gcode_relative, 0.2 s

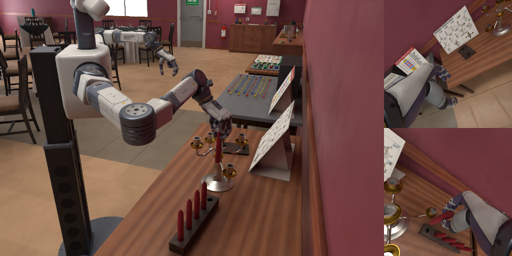R 532 -337 306, 0 0 -100, 80 -61 0, 12, tips 15 30 124, 24 57 126, 7 57 125, -10 43 55, -22 42 51. L 429 400 373, 0 0 -100, -91 42 0, 55, tips 15 -12 125, 24 -82 125, 6 -82 126, -10 -40 66, -21 -39 59. Base. Camera 223 -1291 769, 19 90 -40, 98 -20 2

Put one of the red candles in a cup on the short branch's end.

T1 G91 G1 X23.4 Y21.2 Z37.3 A0.0 B0.0 C4.2 S0.3
